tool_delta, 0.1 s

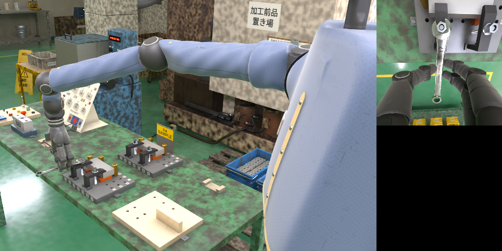R -498 741 1320, 4 100 -4, 68 -6 -73, 12, tips 0 -17 176, 15 18 178, -15 17 178. Base. Camera 825, 1 38 92, 100 -4 0

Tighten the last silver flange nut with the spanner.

R500489499500499514489t500513494i500487495m500486494 B500500500
